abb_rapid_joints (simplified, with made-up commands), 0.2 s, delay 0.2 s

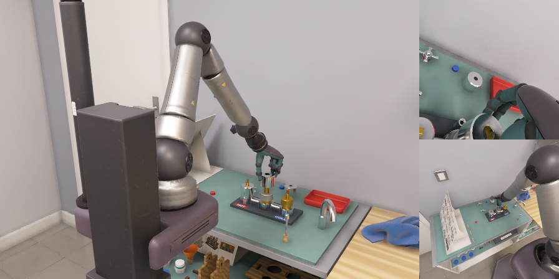R joints -20 38 -23 112 38 -1 -13, 565 -19 155, 0 0 -100, 94 -34 0, 49, tips 15 14 124, 24 77 125, 7 77 126, -10 42 56, -22 42 51. Torso joints 736. Base. Camera -608 -609 724, 77 56 -32, 58 -81 -1
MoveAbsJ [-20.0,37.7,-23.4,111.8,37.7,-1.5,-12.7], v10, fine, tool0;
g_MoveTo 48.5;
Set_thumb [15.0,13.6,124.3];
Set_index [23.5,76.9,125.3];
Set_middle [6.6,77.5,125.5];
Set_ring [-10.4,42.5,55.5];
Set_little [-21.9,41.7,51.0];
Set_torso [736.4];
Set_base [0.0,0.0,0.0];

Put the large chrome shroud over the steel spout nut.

MoveAbsJ [-11.1,44.3,-12.4,111.1,34.6,-10.7,-11.3], v300, fine, tool0;
g_MoveTo 34.0;
Set_thumb [16.3,31.8,121.4];
Set_index [22.6,68.6,124.2];
Set_middle [6.4,67.1,123.2];
Set_ring [-10.6,42.8,55.2];
Set_little [-21.3,41.1,51.7];
